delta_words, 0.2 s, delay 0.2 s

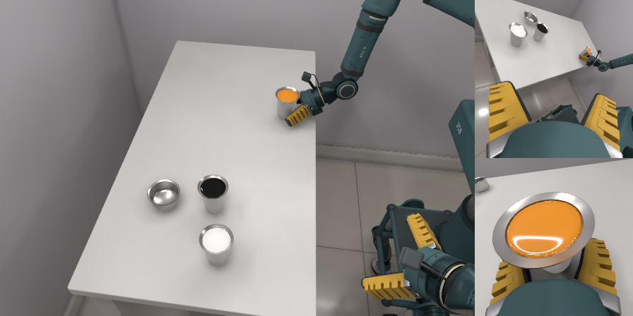R 162 817 934, -88 47 -7, -8 0 100, 73. L 248 560 297, -40 56 72, 62 -42 67, 87. Camera 840, 0 75 67, 100 -1 0

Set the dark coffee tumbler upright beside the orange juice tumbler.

R right 54 up 12 near 35 ccw 3 open 11 L right 0 open 1
